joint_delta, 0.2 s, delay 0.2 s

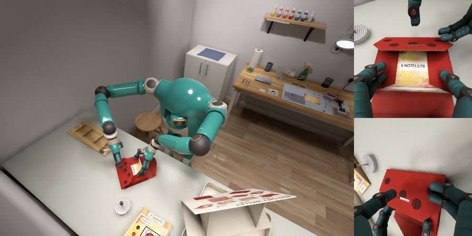R joints 79 71 -64 111 -98 55 1, 521 -151 62, 27 40 -88, -47 -74 -48, 59, tips 0 -39 137, 12 37 138, -12 36 138. L joints 117 34 -109 119 -147 57 11, 463 -66 44, 56 -35 -75, -58 -81 -5, 103, tips 0 61 145, 12 -60 146, -12 -60 147. Torso joints 433. Base. Camera 857 366 981, -66 -32 -68, -50 86 7

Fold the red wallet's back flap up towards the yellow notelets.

R508491496493508515489501t500500500i500500500m500504502 L497495495492501497496497t500499501i500501500m500504500 B500500500
